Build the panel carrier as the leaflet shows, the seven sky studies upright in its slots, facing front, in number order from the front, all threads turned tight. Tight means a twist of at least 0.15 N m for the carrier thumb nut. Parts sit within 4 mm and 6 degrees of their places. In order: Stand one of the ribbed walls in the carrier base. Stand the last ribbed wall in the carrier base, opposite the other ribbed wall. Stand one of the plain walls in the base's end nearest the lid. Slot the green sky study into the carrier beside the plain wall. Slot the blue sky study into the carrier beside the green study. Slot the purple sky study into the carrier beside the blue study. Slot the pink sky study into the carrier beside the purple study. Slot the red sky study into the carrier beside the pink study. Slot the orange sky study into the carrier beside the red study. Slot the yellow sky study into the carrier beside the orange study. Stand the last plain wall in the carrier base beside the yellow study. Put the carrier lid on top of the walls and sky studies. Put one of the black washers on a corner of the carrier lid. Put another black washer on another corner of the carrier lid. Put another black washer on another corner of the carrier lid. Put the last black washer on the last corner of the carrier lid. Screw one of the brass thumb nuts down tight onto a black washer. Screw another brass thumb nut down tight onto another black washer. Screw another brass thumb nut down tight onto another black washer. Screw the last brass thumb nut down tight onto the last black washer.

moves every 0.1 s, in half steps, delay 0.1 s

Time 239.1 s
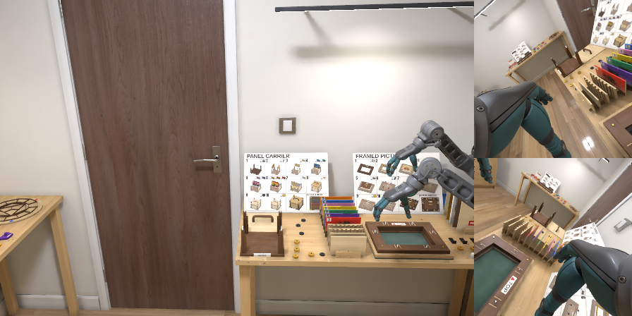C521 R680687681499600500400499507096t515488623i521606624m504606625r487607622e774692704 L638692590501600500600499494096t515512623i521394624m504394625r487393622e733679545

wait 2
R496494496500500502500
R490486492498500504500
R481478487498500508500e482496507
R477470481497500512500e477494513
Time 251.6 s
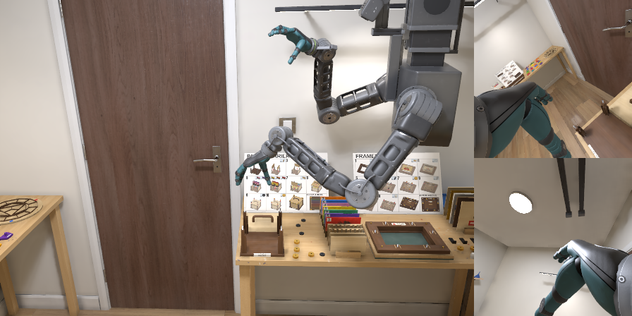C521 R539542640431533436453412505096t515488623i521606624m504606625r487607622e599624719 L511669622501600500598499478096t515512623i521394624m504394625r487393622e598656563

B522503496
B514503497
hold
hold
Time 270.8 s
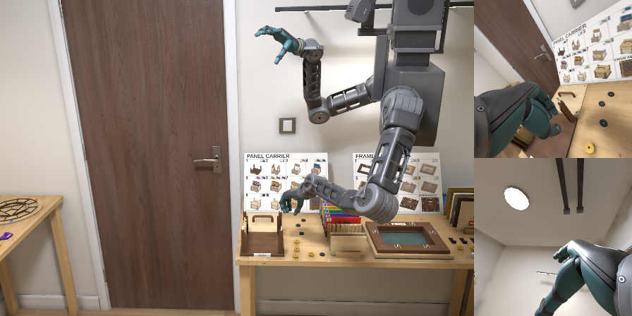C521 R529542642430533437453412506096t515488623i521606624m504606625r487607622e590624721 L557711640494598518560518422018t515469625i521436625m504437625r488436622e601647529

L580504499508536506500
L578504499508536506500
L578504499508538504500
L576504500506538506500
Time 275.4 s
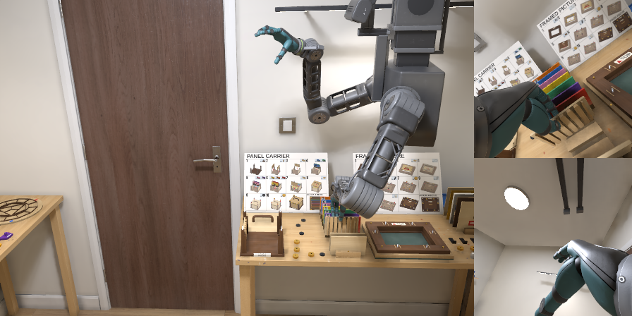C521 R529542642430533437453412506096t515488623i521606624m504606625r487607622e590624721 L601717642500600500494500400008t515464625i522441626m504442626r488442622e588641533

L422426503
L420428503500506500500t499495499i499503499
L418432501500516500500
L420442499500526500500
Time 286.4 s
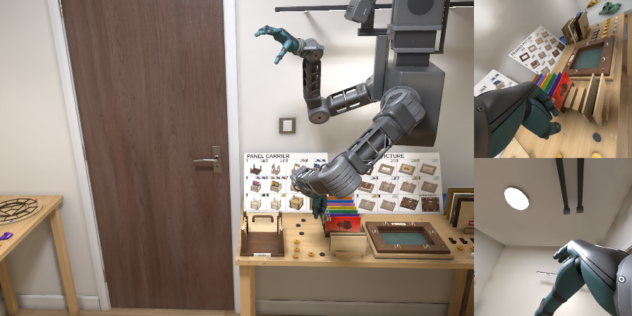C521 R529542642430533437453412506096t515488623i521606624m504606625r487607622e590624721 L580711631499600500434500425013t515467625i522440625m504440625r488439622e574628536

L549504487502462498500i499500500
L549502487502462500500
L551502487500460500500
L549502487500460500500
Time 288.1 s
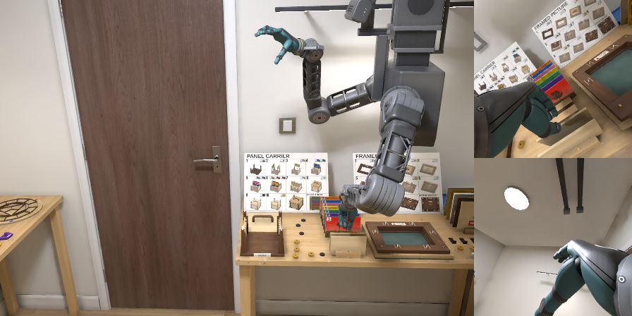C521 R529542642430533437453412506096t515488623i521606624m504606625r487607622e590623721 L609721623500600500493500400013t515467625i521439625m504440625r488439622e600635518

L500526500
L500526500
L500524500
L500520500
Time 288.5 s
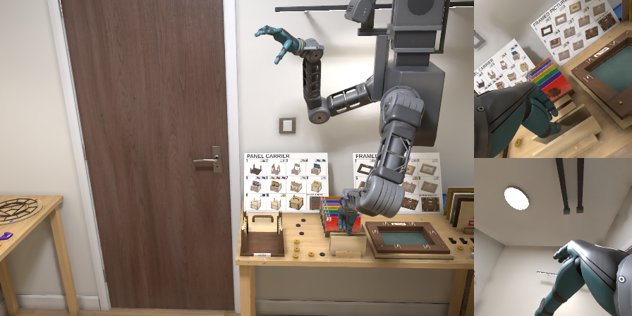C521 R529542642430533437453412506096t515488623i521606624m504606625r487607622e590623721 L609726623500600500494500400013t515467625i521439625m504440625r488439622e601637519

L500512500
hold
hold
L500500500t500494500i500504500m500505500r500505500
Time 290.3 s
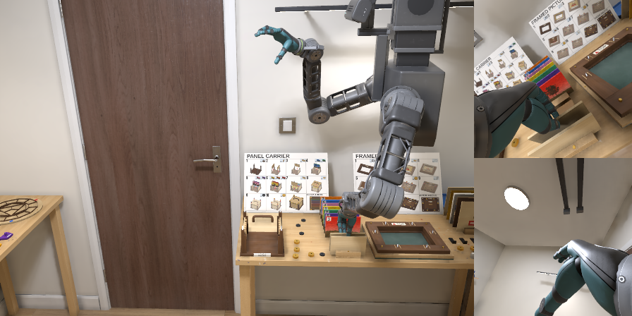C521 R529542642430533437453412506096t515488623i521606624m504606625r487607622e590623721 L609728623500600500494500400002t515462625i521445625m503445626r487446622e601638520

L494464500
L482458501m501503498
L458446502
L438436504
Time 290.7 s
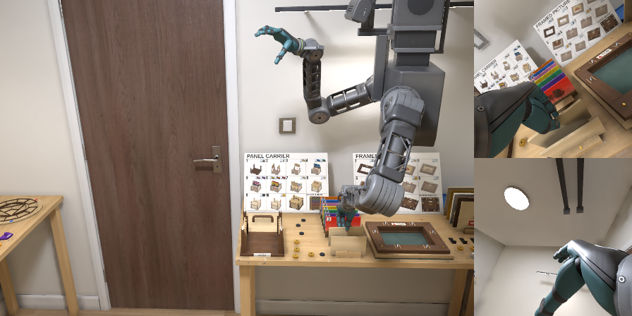C521 R529542642430533437453412506096t515488623i521606624m504606625r487607622e590623721 L605718624500600500495500400002t515462625i521444626m504446625r487447622e598634518

L426432502
L424432504
L422432509
L421432515500500502500
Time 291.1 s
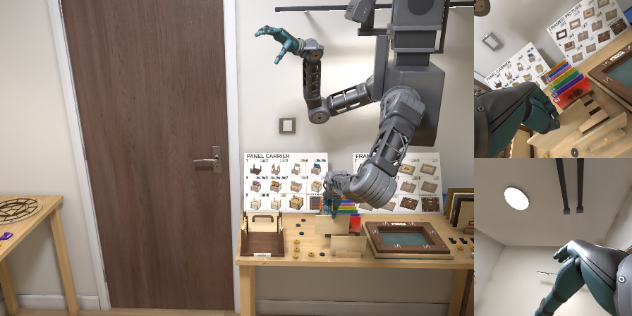C521 R529542642430533437453412506096t515488623i521606624m504606625r487607622e590624721 L591706625500600500495500400002t515462625i521444626m504446625r487447622e593627517

L421438527500502502500
L420446539500504502500e450486531
L417462547500504502500
L413476549500506502500
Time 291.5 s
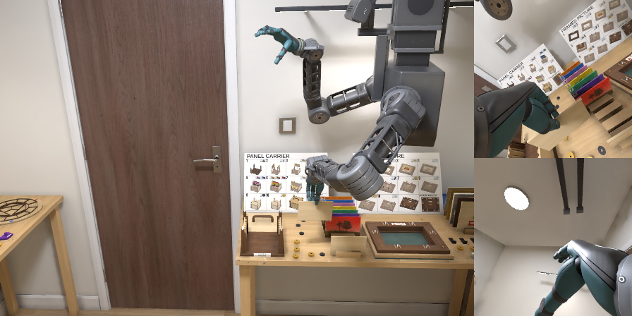C521 R529542642430533437453412506096t515488623i521606624m504606625r487607622e590624721 L573694631499600500493500400002t515462625i521444626m504446625r487447622e584623520

L413488553500506502500
L409494553500506502500
L409498553500506502500
L409498553502506504500
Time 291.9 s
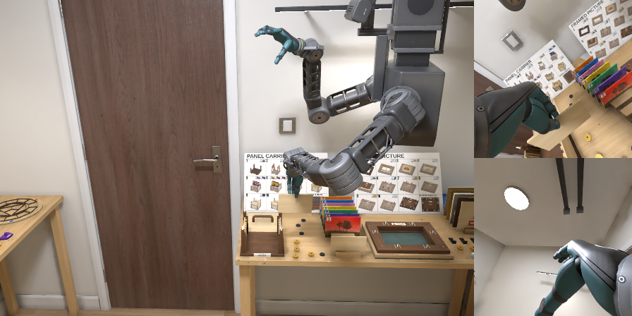C521 R529542642430533437453412506096t515488623i521606624m504606625r487607622e590624721 L554692642498600500488500401002t515462625i521444626m504446625r487447622e574624532

L411498553502506504500
L411498551500506504500
L409498551500506502500
L415500549500506502500e470500578
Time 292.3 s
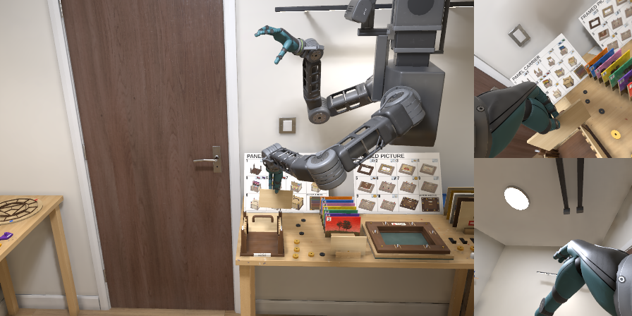C521 R529542642430533437453412506096t515488623i521606624m504606625r487607622e590624721 L535691653496600501484501401002t515462625i521444626m504446625r487447622e566626547

L438520536e482504563
L465536520500502504500
L488532507
L496516502
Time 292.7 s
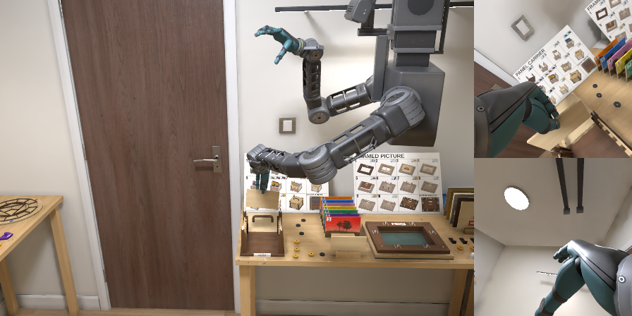C521 R529542642430533437453412506096t515488623i521606624m504606625r487607622e590624721 L524697660495600502481501402002t515462625i521444626m504446625r487447622e562628561

L498506500
hold
hold
hold
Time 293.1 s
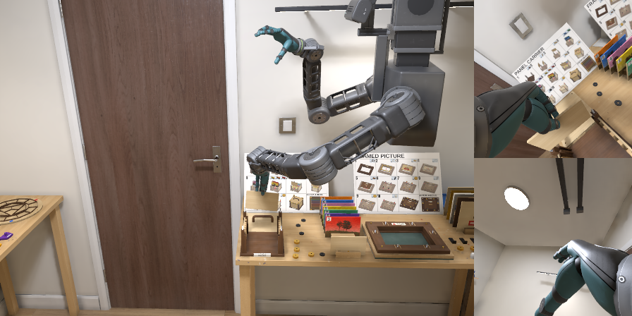C521 R529542642430533437453412506096t515488623i521606624m504606625r487607622e590624721 L524697660495600502481501402002t515462625i521444626m504446625r487447622e562629562

L500506502502498496500
L502512504504498492500
L502514504
L502512502
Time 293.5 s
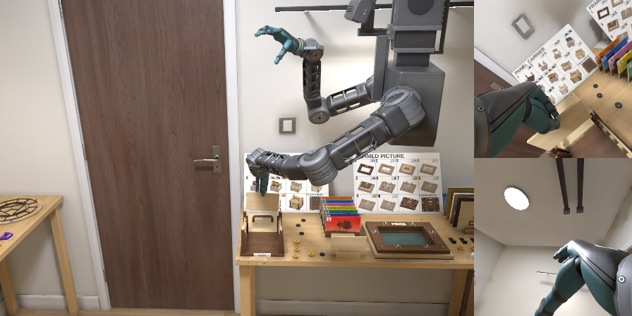C521 R529542642430533437453412506096t515488623i521606624m504606625r487607622e590624721 L524699661498600503482503402002t515462625i521444626m504446625r487447622e563630562

L504510500
L504508498500500498500
L498508498500500494500
L492510500500500492500
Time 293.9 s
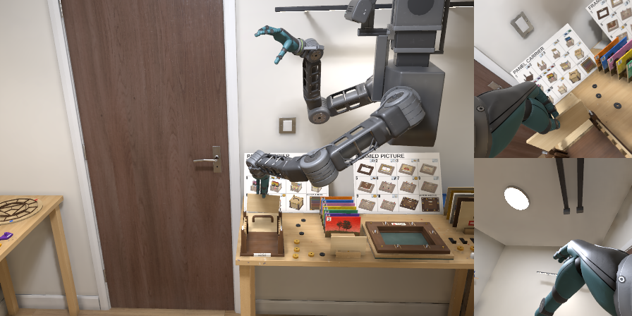C521 R529542642430533437453412506096t515488623i521606624m504606625r487607622e590624721 L524701660500600503482503402002t515462625i521444626m504446625r487447622e563631564

L492516500502500492500
L494522498502500494500
L496518498
L498510500
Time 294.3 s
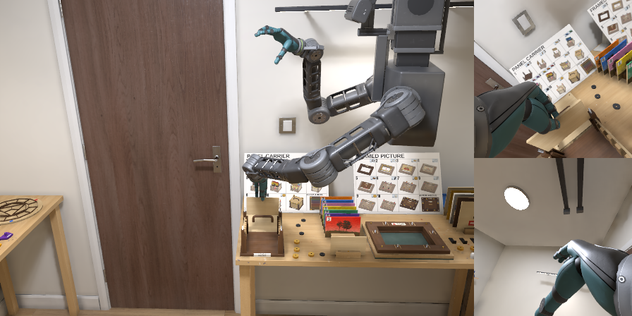C521 R529542642430533437453412506096t515488623i521606624m504606625r487607622e590624721 L523705660504600504482505402002t515462625i521444626m504446625r487447622e564633566

hold
hold
hold
hold
L498502500500500498500
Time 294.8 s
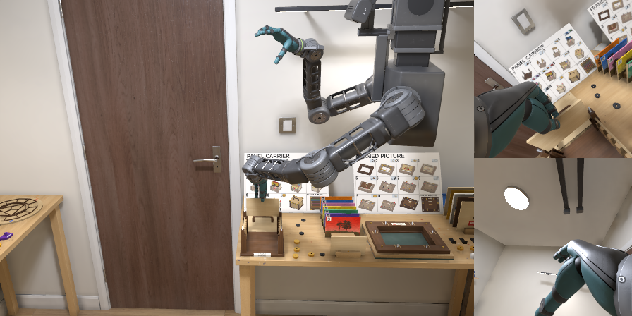C521 R529542642430533437453412506096t515488623i521606624m504606625r487607622e590624721 L523705660504600504482505402002t515462625i521444626m504446625r487447622e564633567

L498506500
L498508500
L500510500
L500510500
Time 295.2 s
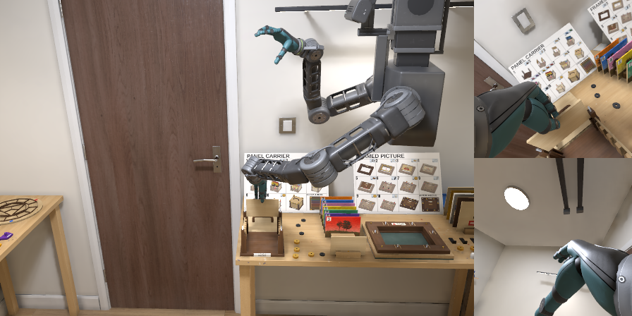C521 R529542642430533437453412506096t515488623i521606624m504606625r487607622e590624721 L523707660505600504482505402002t515462625i521444626m504446625r487447622e564634568

L500506500
hold
hold
L500526500
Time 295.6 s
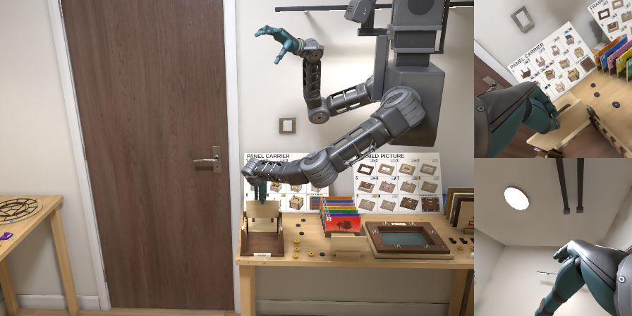C521 R529542642430533437453412506096t515488623i521606624m504606625r487607622e590624721 L523708660505600504482505402002t515462625i521444626m504446625r487447622e565634568

L500550500500502500500
L502560500
L500554500
L500550500
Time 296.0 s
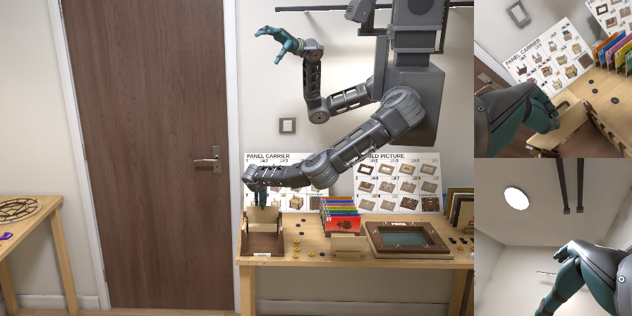C521 R529542642430533437453412506096t515488623i521606624m504606625r487607622e590624721 L523716660506600504481505402002t515462625i521444626m504446625r487447622e566638573

L502546500
L500540500e506508526
L500532500
L500518500
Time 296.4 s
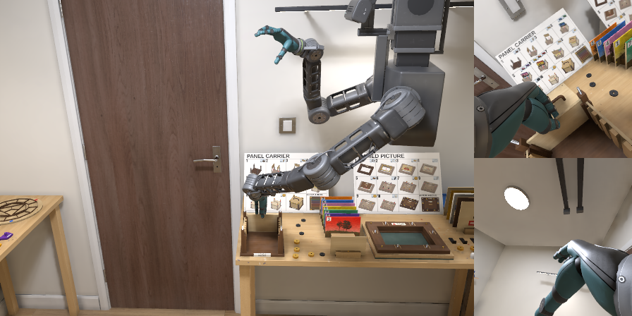C521 R529542642430533437453412506096t515488623i521606624m504606625r487607622e590624721 L523727660506600504482505402002t515462625i521444626m504446625r487447622e569641580

hold
hold
L500500500
hold
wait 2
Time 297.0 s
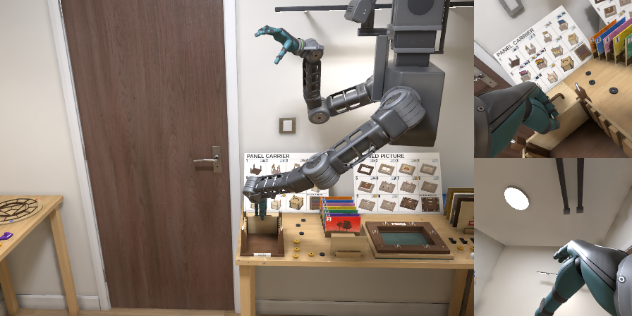C521 R529542642430533437453412506096t515488623i521606624m504606625r487607622e590624721 L523728660505600504482505402002t515462625i521444626m504446625r487447621e569641580

L500500500
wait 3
Lt500494499i500503499m500502500
Lt500497500i500502500m500501500
L502504500t500501500i500499500m500500499
Lt500502500i500498500m500498500r500497500
Lt500504500i500495500m500495500r500495500
Lt500505499i500495500m500494500r500492500
Lt500504499i500497500
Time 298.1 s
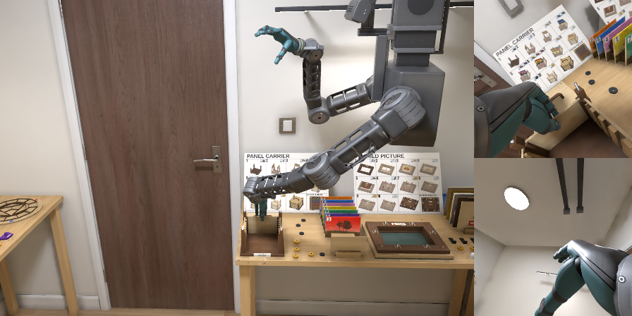C521 R529542642430533437453412506096t515488623i521606624m504606625r487607622e590624721 L523728660505600504482505402006t515464625i521442626m504444625r487445621e569641580

Lt500502499
hold
Li500501499
L500498500t500499500
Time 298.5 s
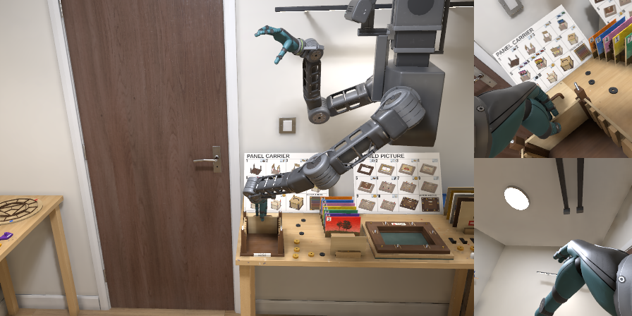C521 R529542642430533437453412506096t515488623i521606624m504606625r487607622e590624721 L523728660505600504482505402013t515467624i521439626m504440625r487439621e569641580

L502478502
L510446501
L534430502498498502500
L568436504496498506500
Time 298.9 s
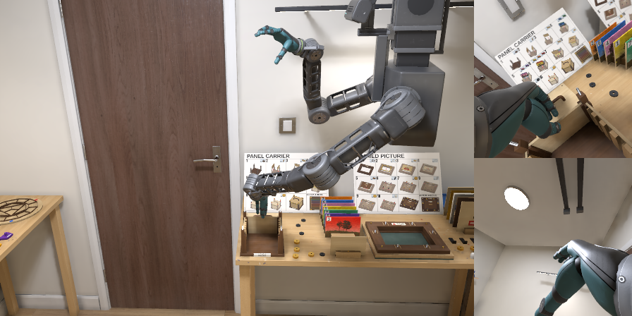C521 R529542642430533437453412506096t515488623i521606624m504606625r487607622e590624721 L525721661505600504482504402012t515467624i521440625m504439625r487439621e567639571

L597452506498498506500e498480424
L607464508500496504500
L609478508502496502500
L611492510504496500500
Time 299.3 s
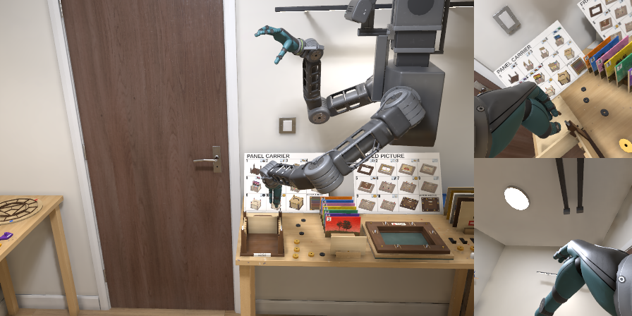C521 R529542642430533437453412506096t515488623i521606624m504606625r487607622e590624721 L541712662500600502484502401012t515466624i521440625m504439625r487439621e567636560

L613502507504496498500
L611502508504494498500
L611502508
L611504510504496500500
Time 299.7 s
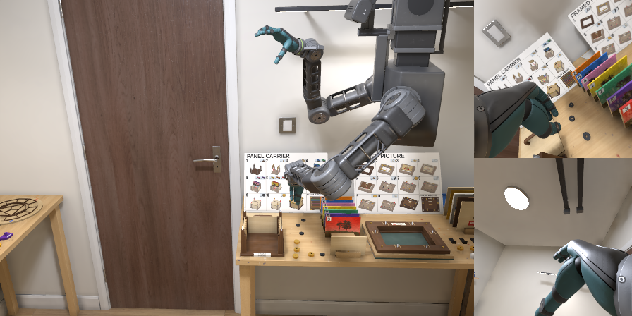C521 R529542642430533437453412506096t515488623i521606624m504606625r487607622e590624721 L565711663500600504487504401012t515466624i521440625m504439625r487439621e572639553

L611504508504494500500
L611504508504494498500
L609504508504496498500
L609506508504496500500e552542499
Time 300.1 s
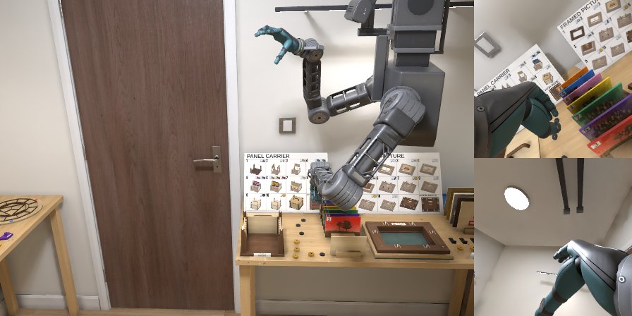C521 R529542642430533437453412506096t515488623i521606624m504606625r487607622e590624721 L589712665501600507491507401012t515466624i521440625m504439625r487439621e581647550

L597514506e552538503
L579526507502498500500e549534507
L548526505
L520518501
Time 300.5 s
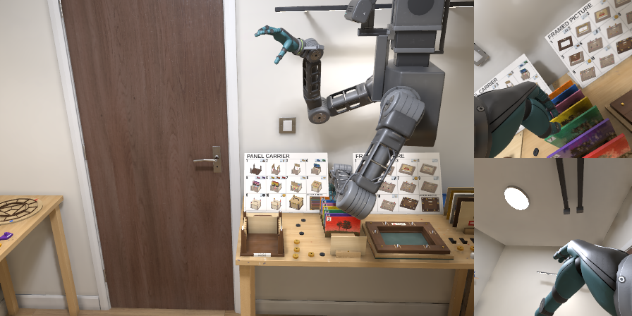C521 R529542642430533437453412506096t515488623i521606624m504606625r487607622e590624721 L610716667501600509494509401012t515466624i521440625m504439625r487439621e594657551

hold
hold
L500502500
hold
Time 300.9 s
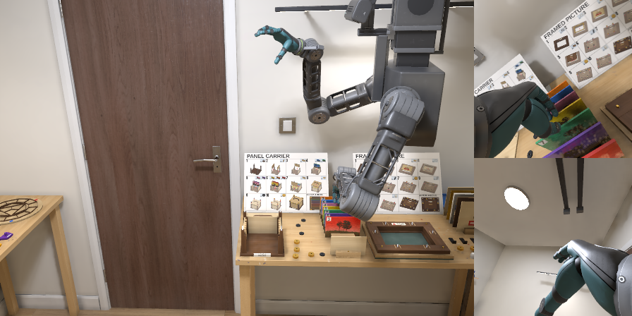C521 R529542642430533437453412506096t515488623i521606624m504606625r487607622e590624721 L611717667501600509493509401012t515466624i521440625m504439625r487439621e594657551

hold
L500506500496500500500
L500516502488498501500
L500524502486498501500
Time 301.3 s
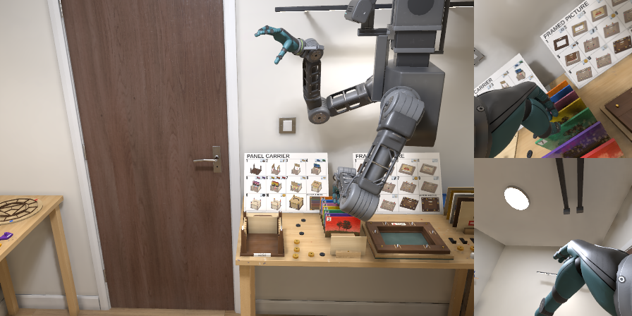C521 R529542642430533437453412506096t515488623i521606624m504606625r487607622e590624721 L611718667501600507494507400012t515466624i521440625m504439625r487439621e594658553

L500524502490498501500
L498524500494500500500
L500522500
L500516500
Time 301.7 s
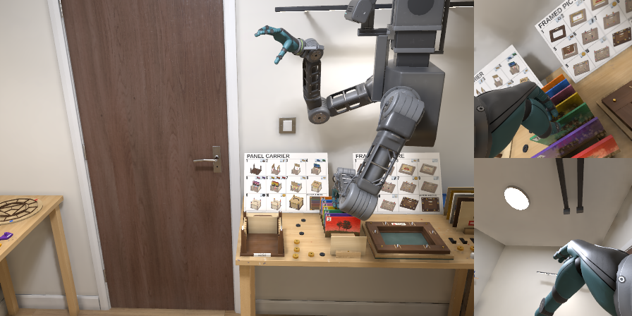C521 R529542642430533437453412506096t515488623i521606624m504606625r487607622e590624721 L611723667500600500494500400012t515466624i521440625m504439625r487439621e595659556

hold
L500502500
Lt500499500m500501500r500501500
Lt500495500i500504500m500504500r500505500
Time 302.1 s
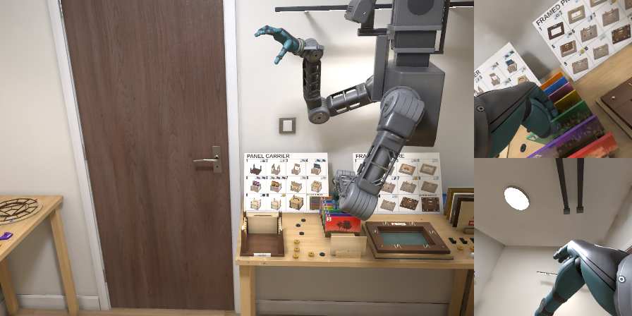C521 R529542642430533437453412506096t515488623i521606624m504606625r487607622e590624721 L611725667500600500494500400012t515466624i521440625m504439625r487439621e595659556

hold
Lt500496500m500504500r500505500
Lt500496500i500504500m500505500r500505500
Lt500496500i500504500r500505500
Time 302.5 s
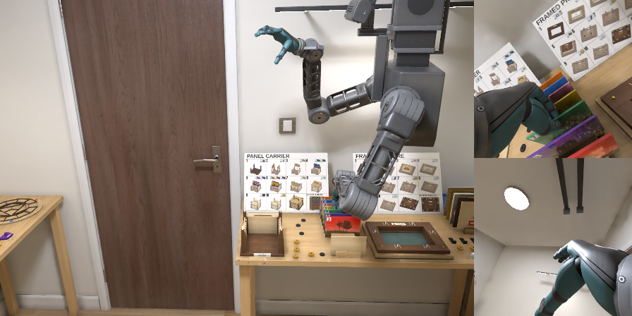C521 R529542642430533437453412506096t515488623i521606624m504606625r487607622e590624721 L611725667500600500494500400004t515462624i521444625m504443625r487444622e595659556

Lt499500500i500504500m500505500r501500500
Lt500497499i500501500m500501500r501501500
Lt500493498m500500499r500501499
hold
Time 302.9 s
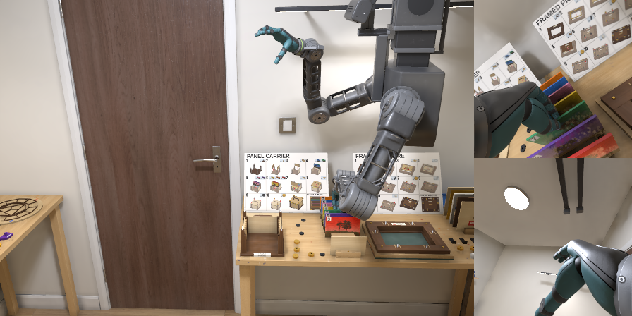C521 R529542642430533437453412506096t515488623i521606624m504606625r487607622e590624721 L611725667500600500494500400002t515463625i521446626m504446626r488446622e595659556

Lt500494498i500501499m500501499
hold
hold
L500498500
L498490502
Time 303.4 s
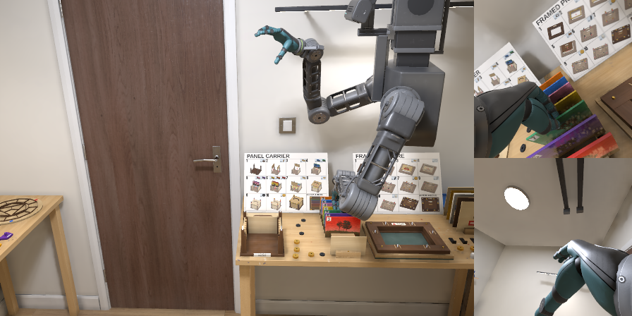C521 R529542642430533437453412506096t515488623i521606624m504606625r487607622e590624721 L611725667500600500494500400001t515461625i521445625m504445625r487446622e595659556

L498480504
L494468504
L488460503
L466448502
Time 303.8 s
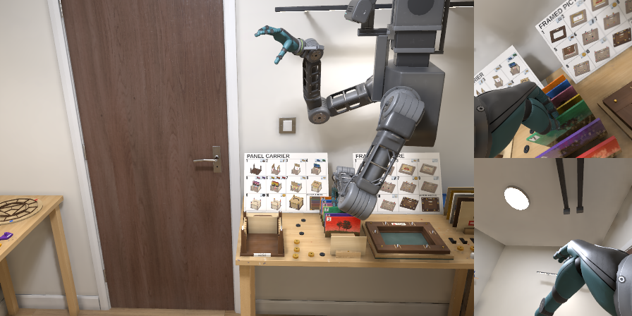C521 R529542642430533437453412506096t515488623i521606624m504606625r487607622e590624721 L610719667500600500494500400001t515461624i521445625m504445625r487446622e593658555

L444440503
L428434504
L422432505498498500500
L420430505
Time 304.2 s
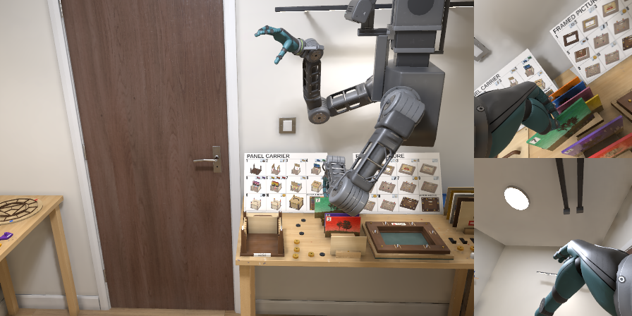C521 R529542642430533437453412506096t515488623i521606624m504606625r487607622e590624721 L596705668500600500495500400001t515461624i521445625m504446625r487447621e584652555

L418432501500500500500
L415438493500502502500
L413444485500504502500
L409458481500504502500e463452482
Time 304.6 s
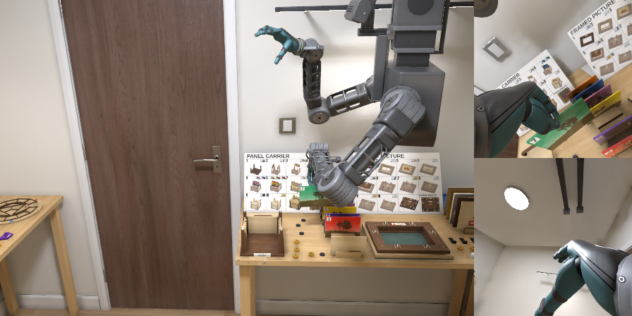C521 R529542642430533437453412506096t515488623i521606624m504606625r487607622e590624721 L578692667499600500493500400001t515461624i521445625m504446625r487447621e575643554

L401472478500504502500
L399484478500506502500
L398494476500506502500
L396498476500506502500
